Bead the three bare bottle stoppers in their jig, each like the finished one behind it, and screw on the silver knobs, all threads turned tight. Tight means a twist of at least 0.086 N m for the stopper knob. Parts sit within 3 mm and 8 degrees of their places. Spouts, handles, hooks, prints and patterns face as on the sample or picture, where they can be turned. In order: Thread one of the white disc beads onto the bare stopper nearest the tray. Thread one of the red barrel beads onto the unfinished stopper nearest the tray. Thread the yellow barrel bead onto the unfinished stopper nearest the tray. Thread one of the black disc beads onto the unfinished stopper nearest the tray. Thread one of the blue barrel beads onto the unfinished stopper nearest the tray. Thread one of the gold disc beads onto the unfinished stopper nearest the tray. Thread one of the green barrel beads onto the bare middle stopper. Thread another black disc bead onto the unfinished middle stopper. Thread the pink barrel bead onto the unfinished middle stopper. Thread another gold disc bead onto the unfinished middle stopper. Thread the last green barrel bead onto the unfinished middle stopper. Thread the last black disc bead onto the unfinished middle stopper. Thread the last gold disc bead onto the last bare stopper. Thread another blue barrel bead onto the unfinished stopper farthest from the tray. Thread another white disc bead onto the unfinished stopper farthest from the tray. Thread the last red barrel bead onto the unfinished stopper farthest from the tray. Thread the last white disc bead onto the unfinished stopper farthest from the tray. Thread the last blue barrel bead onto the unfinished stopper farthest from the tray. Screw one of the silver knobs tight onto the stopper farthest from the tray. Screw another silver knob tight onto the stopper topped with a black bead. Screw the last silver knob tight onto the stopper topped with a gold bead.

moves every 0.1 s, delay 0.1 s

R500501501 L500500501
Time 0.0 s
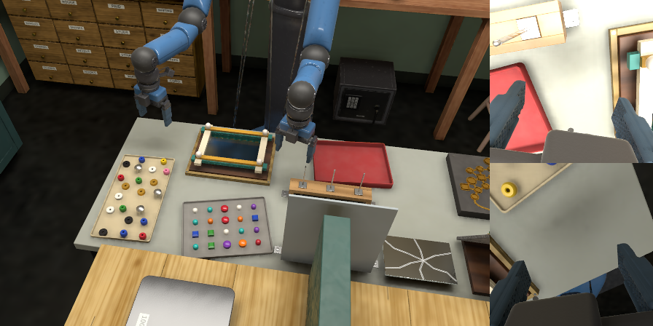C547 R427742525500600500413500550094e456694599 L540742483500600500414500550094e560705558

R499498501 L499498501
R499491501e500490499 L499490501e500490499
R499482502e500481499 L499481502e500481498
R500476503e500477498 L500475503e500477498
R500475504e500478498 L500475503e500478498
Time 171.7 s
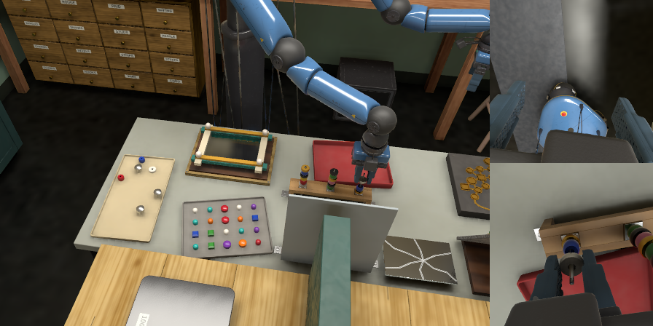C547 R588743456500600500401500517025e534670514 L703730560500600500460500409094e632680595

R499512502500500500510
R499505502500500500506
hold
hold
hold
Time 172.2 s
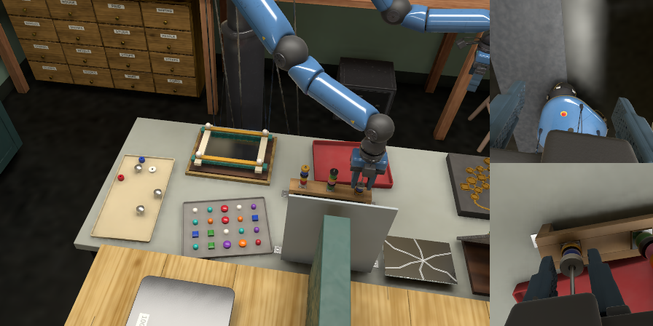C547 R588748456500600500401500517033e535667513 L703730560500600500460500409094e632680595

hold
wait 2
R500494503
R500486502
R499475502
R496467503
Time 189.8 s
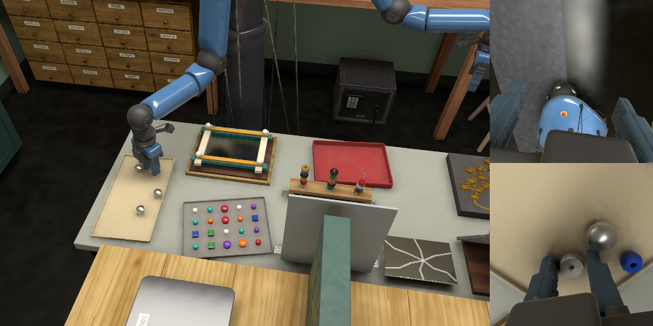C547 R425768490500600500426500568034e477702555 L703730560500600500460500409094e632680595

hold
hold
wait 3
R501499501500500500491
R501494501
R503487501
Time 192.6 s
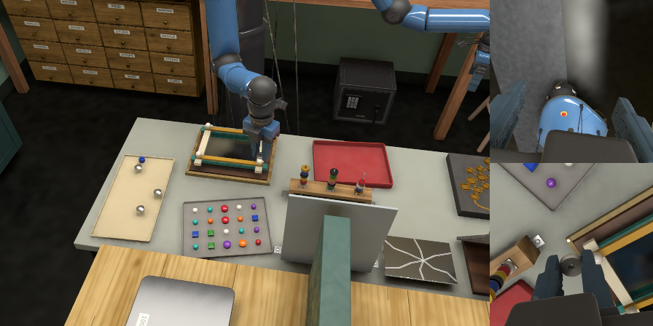C547 R516732471502600494416505553023e490701548 L703730560500600500460500409094e632680595

R553496491502497500500
R553497491503497501500
R553498491503497501500
R553499491503497501500
R553500491
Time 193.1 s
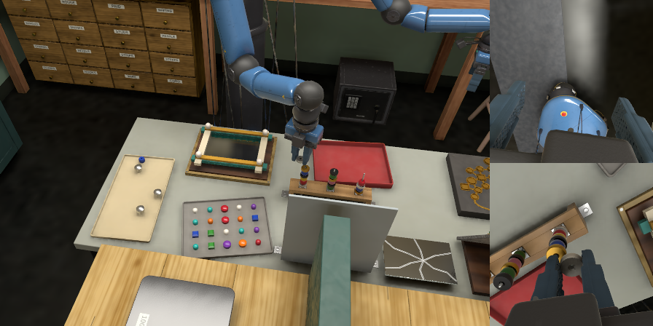C547 R545730465501600498413501549023e504695533 L703730560500600500460500409094e632680595

R552500491500498500500
R552501491500497500500
R552502491500497499500
R548503491499497499500
R542503492
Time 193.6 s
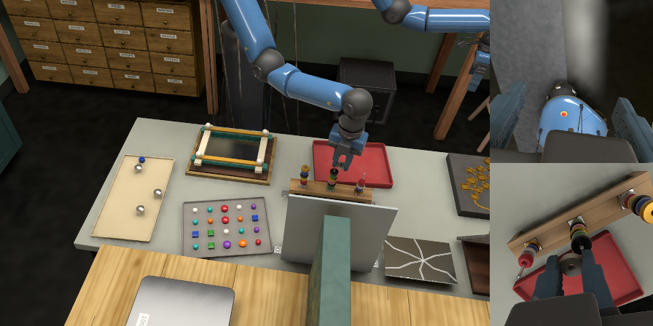C547 R574731459499600501410499544023e522682521 L703730560500600500460500409094e632680595

R531502495499498499500
R519501497
R508501500
R501500501500500500500
hold
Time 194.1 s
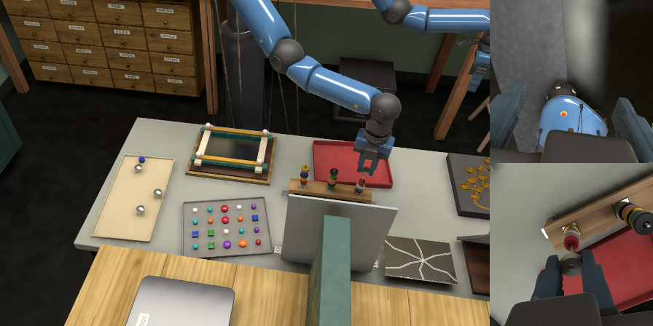C547 R588731456500600500409500542023e533672515 L703730560500600500460500409094e632680595

hold
R500503502
R500506502
R500507501
R500508501
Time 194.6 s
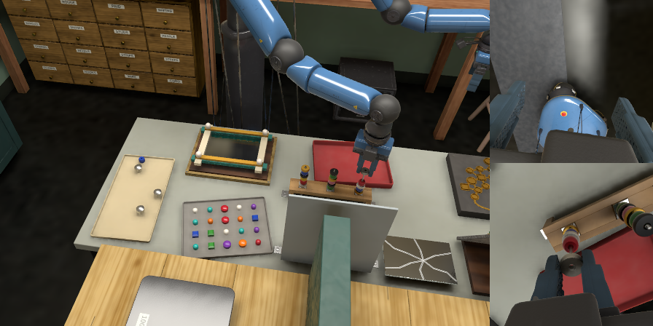C547 R588733456500600500409500542023e533671515 L703730560500600500460500409094e632680595

R500513502
R500517502
R500516502
R500511502500500500510
R500505502500500500507
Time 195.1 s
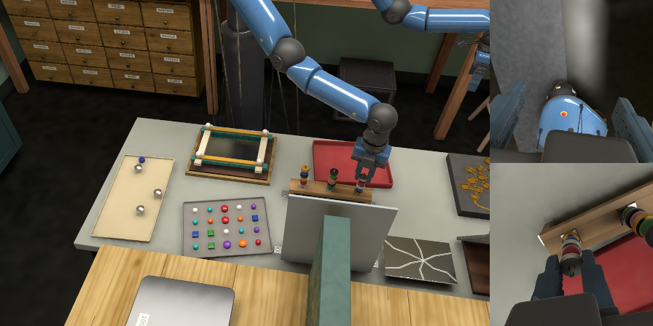C547 R588740456500600500409500542023e533670515 L703730560500600500460500409094e632680595

hold
hold
R499500503
hold
hold
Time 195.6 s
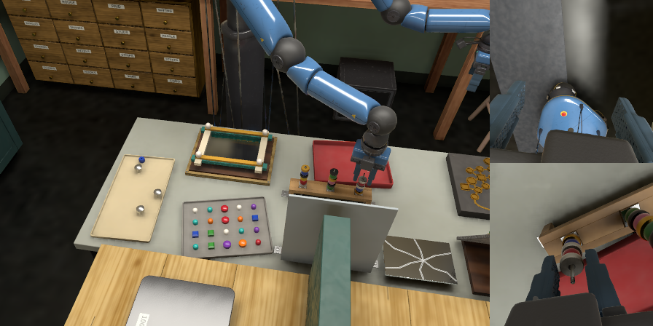C547 R588741456500600500409500542030e533670514 L703730560500600500460500409094e632680595

hold
R498496497
R493491492
R482485487
R471482485500498500500
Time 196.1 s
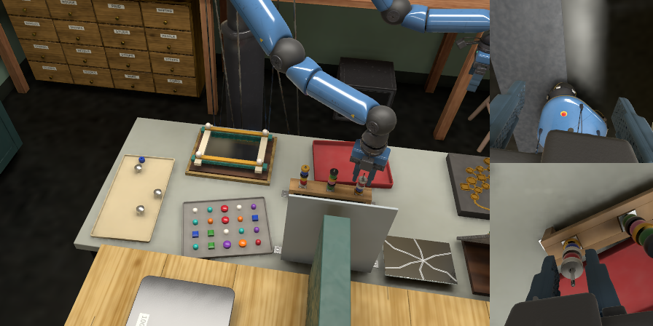C547 R586739453500600500409500542030e533670513 L703730560500600500460500409094e632680595

R460483488
R451486495500498500500
R447490502500497500500
R447494507500497500500
R448498511500497501500
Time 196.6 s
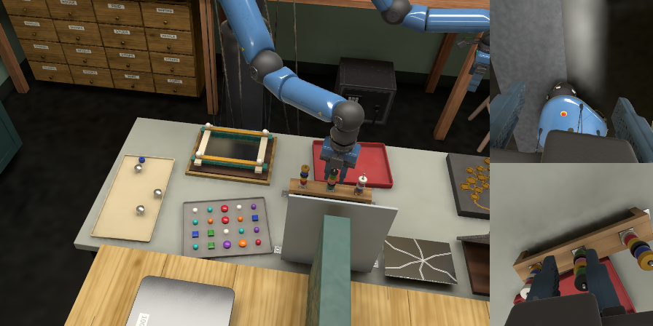C547 R561731449501600500407501538030e519681516 L703730560500600500460500409094e632680595

R448500514500497501500
R448502515500498501500
R449504516500498501500
R449505518499497500500
R449505519499497500500
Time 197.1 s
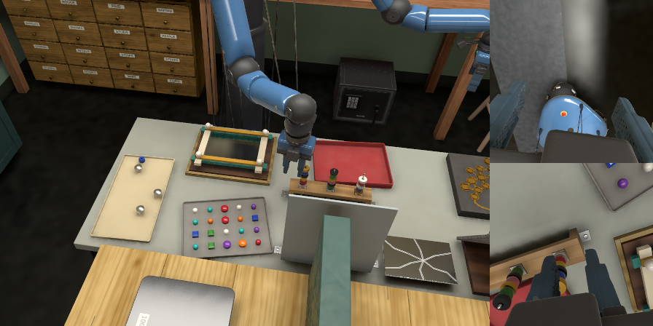C547 R533731456501600499406501533030e502693527 L703730560500600500460500409094e632680595

R450506519499498500500
R451507519499498500500
R451508520499497501500
R451508520500497501500
R451509520501497501500
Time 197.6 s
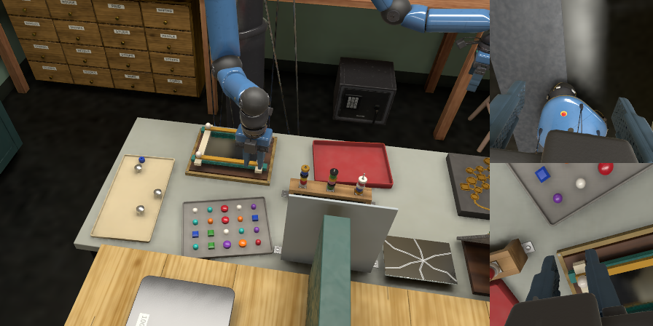C547 R505735466501600497404502528030e489700543 L703730560500600500460500409094e632680595

R451509521501498502500
R451510521501498502500
R452510521501497501500
R452511521501497500500
R452512521501498501500
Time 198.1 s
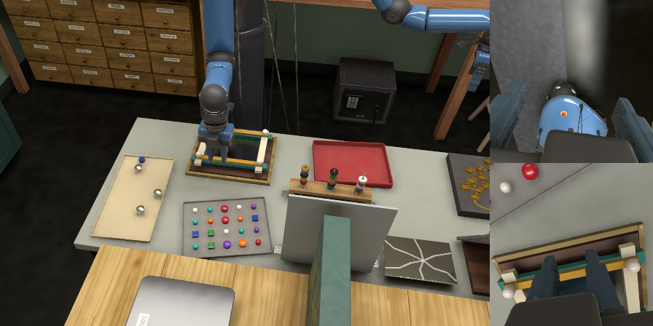C547 R478739477501600499403501523030e483703556 L703730560500600500460500409094e632680595

R452512520500498501500
R452513520500497501500
R451514521500497501500
R451514520500498501500
R452515520500498501500
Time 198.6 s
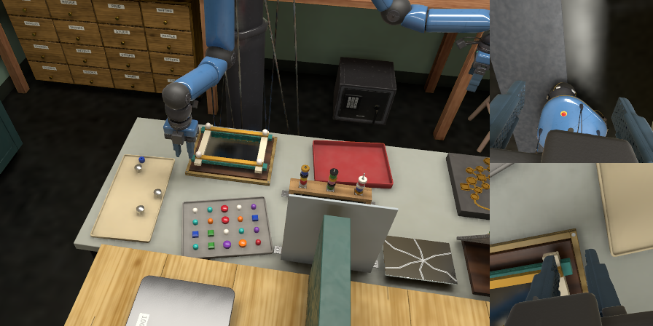C547 R452746488501600500402501518030e483703563 L703730560500600500460500409094e632680595

R452515519500497501500
R451516519500497501500
R451517518500498501500
R454517516500498501500
R460516514500498501500
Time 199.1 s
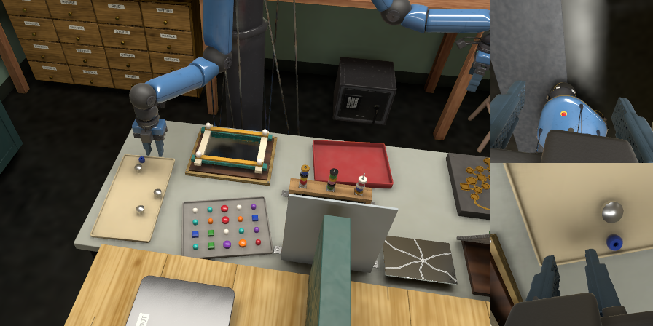C547 R426755497501600500401501514030e481703560 L703730560500600500460500409094e632680595

R471512509
R482507506
R491503503
hold
hold
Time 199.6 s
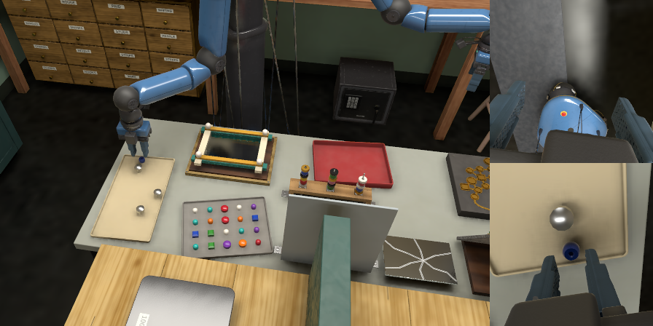C547 R414759501500600500401500512030e476702557 L703730560500600500460500409094e632680595

hold
hold
hold
R501505502
R501511502
R501515502
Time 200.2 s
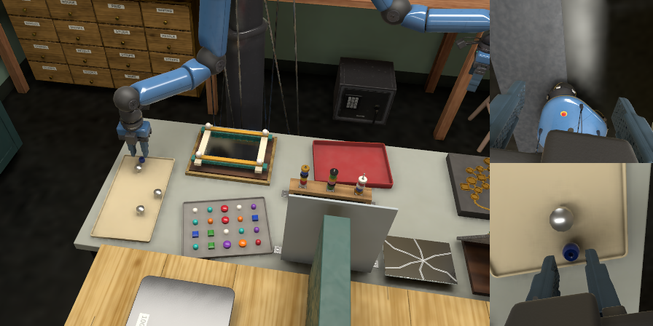C547 R414760501500600500401500512030e476702557 L703730560500600500460500409094e632680595

R500516501
R500513501500499500500
R500509501
R501505502
hold
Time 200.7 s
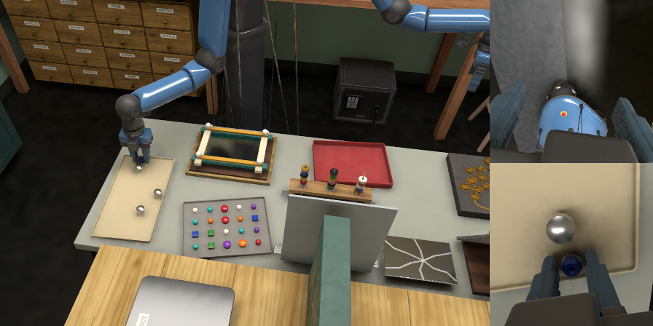C547 R414767501500600500401500511030e476702556 L703730560500600500460500409094e632680595

hold
R500500501500500500482
hold
hold
hold
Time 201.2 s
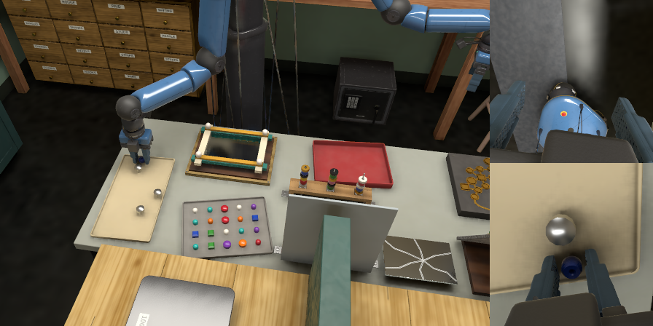C547 R414768501500600500401500511027e476702556 L703730560500600500460500409094e632680595

hold
hold
R501499502499500500491
R502494502
R505488501
R517482498500499500500
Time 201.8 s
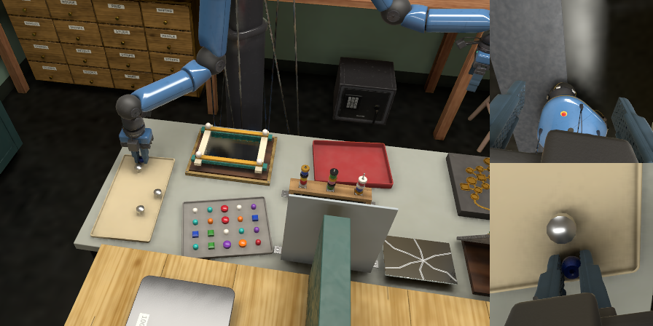C547 R415767501500600500401500511020e476702557 L703730560500600500460500409094e632680595

R529478494500497500500
R539477492500496500500
R544477491500496499500
R547478490500496499500
R548480490500495499500
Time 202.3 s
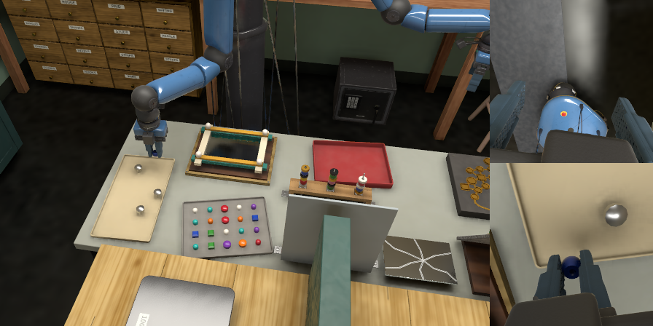C547 R431755497499600500400499506020e482703562 L703730560500600500460500409094e632680595

R549483490500495499500
R549484489500495499500
R550485489500495499500
R550486489500495499500
R550487489500496499500
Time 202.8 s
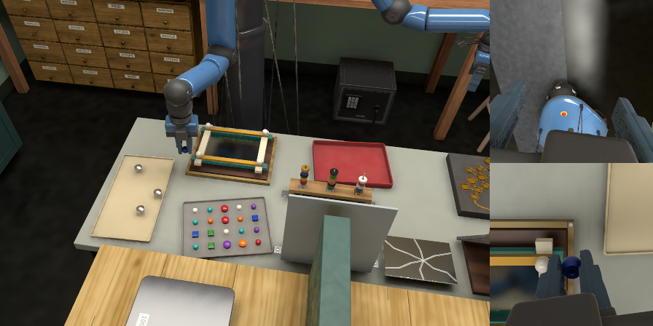C547 R457745490500600500400500497020e485703567 L703730560500600500460500409094e632680595

R551487488499496500500
R551488488498495500500
R551489489498495499500
R551490489497495498500
R552491488497495498500
